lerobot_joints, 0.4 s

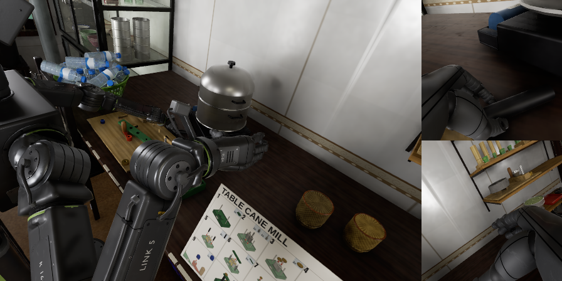R joints 136 124 -81 136 81 -67 92, 340 -442 495, 81 48 -33, 53 -84 10, 81, tips 13 -10 103, 18 89 104, 3 90 105, -11 90 102, -24 88 86. L joints 67 14 -97 39 36 -31 113, 737 138 12, 33 -41 -85, -78 -63 0, 8, tips 14 -24 104, 14 -53 105, 6 -37 56, -8 -34 51, -17 -33 46. Torso joints 684. Base. Camera -3 -617 752, 66 46 -59, 65 -75 14
{"right_j1.pos": 135.8, "right_j2.pos": 123.6, "right_j3.pos": -80.9, "right_j4.pos": 136.2, "right_j5.pos": 81.3, "right_j6.pos": -66.7, "right_j7.pos": 92.1, "right_grip.pos": 100, "right_thumb_x.pos": 12.5, "right_thumb_y.pos": -10.4, "right_thumb_z.pos": 103.3, "right_index_x.pos": 17.8, "right_index_y.pos": 89.0, "right_index_z.pos": 104.3, "right_middle_x.pos": 3.3, "right_middle_y.pos": 89.6, "right_middle_z.pos": 105.3, "right_ring_x.pos": -10.5, "right_ring_y.pos": 89.9, "right_ring_z.pos": 102.2, "right_little_x.pos": -23.7, "right_little_y.pos": 87.9, "right_little_z.pos": 85.8, "left_j1.pos": 66.9, "left_j2.pos": 13.8, "left_j3.pos": -97.2, "left_j4.pos": 39.1, "left_j5.pos": 36.5, "left_j6.pos": -31.3, "left_j7.pos": 112.8, "left_grip.pos": 10, "left_thumb_x.pos": 14.2, "left_thumb_y.pos": -23.9, "left_thumb_z.pos": 104.3, "left_index_x.pos": 13.6, "left_index_y.pos": -52.7, "left_index_z.pos": 105.2, "left_middle_x.pos": 5.7, "left_middle_y.pos": -36.9, "left_middle_z.pos": 56.1, "left_ring_x.pos": -8.2, "left_ring_y.pos": -33.6, "left_ring_z.pos": 50.9, "left_little_x.pos": -17.5, "left_little_y.pos": -32.8, "left_little_z.pos": 46.1, "t1.pos": 684.3, "forward.pos": 0.0, "left.pos": 0.0, "turn_left.pos": 0.0}

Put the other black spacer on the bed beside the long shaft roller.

{"right_j1.pos": 135.8, "right_j2.pos": 123.7, "right_j3.pos": -80.8, "right_j4.pos": 136.2, "right_j5.pos": 81.4, "right_j6.pos": -66.8, "right_j7.pos": 92.1, "right_grip.pos": 100, "right_thumb_x.pos": 12.5, "right_thumb_y.pos": -10.3, "right_thumb_z.pos": 103.3, "right_index_x.pos": 17.8, "right_index_y.pos": 89.0, "right_index_z.pos": 104.3, "right_middle_x.pos": 3.3, "right_middle_y.pos": 89.6, "right_middle_z.pos": 105.3, "right_ring_x.pos": -10.6, "right_ring_y.pos": 89.9, "right_ring_z.pos": 102.2, "right_little_x.pos": -23.7, "right_little_y.pos": 87.8, "right_little_z.pos": 85.8, "left_j1.pos": 69.7, "left_j2.pos": 17.8, "left_j3.pos": -96.8, "left_j4.pos": 47.7, "left_j5.pos": 35.9, "left_j6.pos": -35.9, "left_j7.pos": 113.7, "left_grip.pos": 0, "left_thumb_x.pos": 13.8, "left_thumb_y.pos": -33.4, "left_thumb_z.pos": 101.8, "left_index_x.pos": 14.2, "left_index_y.pos": -43.3, "left_index_z.pos": 102.2, "left_middle_x.pos": 5.8, "left_middle_y.pos": -36.9, "left_middle_z.pos": 53.9, "left_ring_x.pos": -8.2, "left_ring_y.pos": -34.5, "left_ring_z.pos": 48.2, "left_little_x.pos": -17.7, "left_little_y.pos": -33.8, "left_little_z.pos": 43.4, "t1.pos": 684.4, "forward.pos": 0.0, "left.pos": 0.0, "turn_left.pos": 0.0}
